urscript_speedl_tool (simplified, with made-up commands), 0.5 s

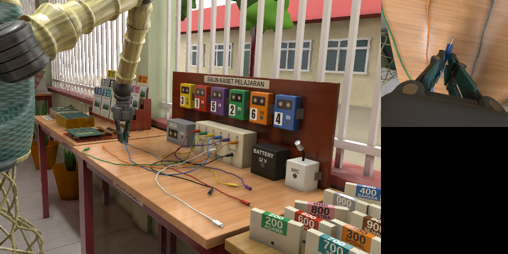R -300 352 1554, -1 100 0, 89 0 45, 10. Base. Camera 425, 1 18 98, 100 -3 0

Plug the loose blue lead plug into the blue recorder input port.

speedl(in_tool([-0.201, 0.108, -0.068, 0.00, -0.02, 0.46]), a=5)
rq_move(254)
set_base([0.000, 0.000, 0.000])
